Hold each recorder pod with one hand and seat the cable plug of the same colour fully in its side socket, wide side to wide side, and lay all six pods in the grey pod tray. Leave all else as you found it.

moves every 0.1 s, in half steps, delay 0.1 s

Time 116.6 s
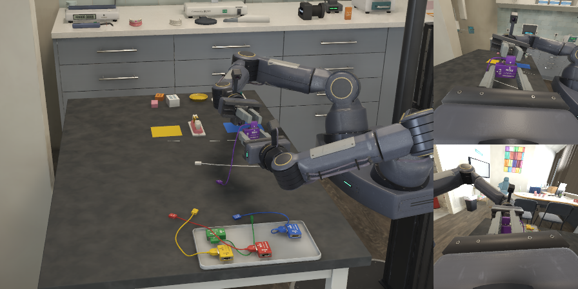C523 R522641617533495406407482469018e523643749 L519651619468500595595500532045e610621551

R504500501500500500500 L503500500
hold
hold
R501500501500500500514
hold
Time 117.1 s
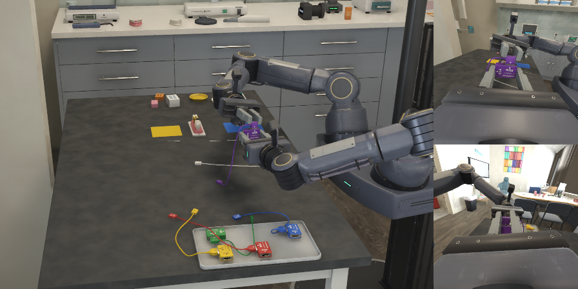C523 R522641617533495406407482469018e523643749 L520651619468500595595500532045e610621551

hold
hold
R502498504
R496498519
R493500534503500503500 L501500499497500500500
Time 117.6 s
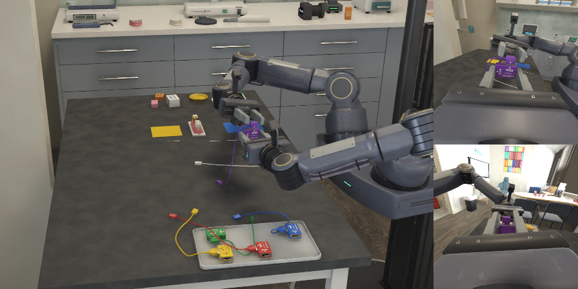C523 R522641619533495406407482469032e524643750 L519651619467500595595500533045e610621551

R490506551515500517500 L502508483486500498500
R495514561526498530500 L502516463473500494500
R513528559537496546500 L502524439457500490500
R531542554544492552500 L502530425444502489500
R545548548548488554500 L502536414436502486500
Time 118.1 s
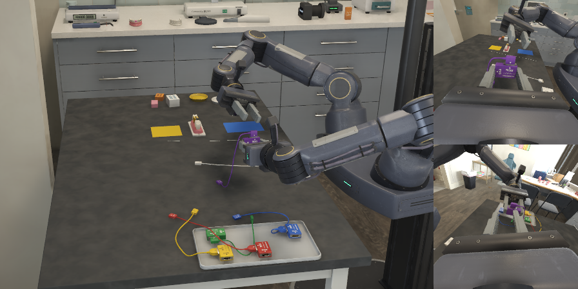C523 R524647633531529410416464459032e534621758 L519656607469529590595503532045e611611556

R548550545548484554500 L500538409433504484500
R548552542548480551500 L501538408433504484500
R547554544551476551500 L500538404432504485500
R549552544552472546500 L500536404433506484500
R548550542551470542500 L501532405433506481500
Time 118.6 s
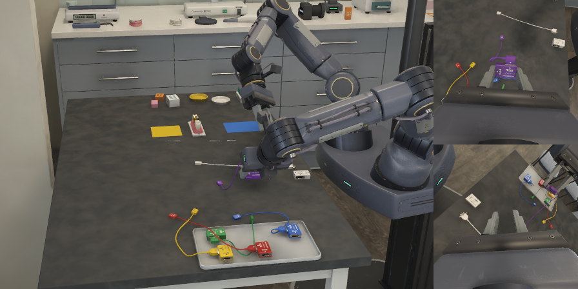C523 R536661644521577440447457427032e549594750 L519666582480579558597507524045e605601566

R548552542552468538500 L501532405433506481500
R547552544553466537500 L501532405433508481500
R542548540552468532500 L500538418436508481500
R541544536549470527500 L501544435443506482500
R536540526540474519500 L502546463463504490500
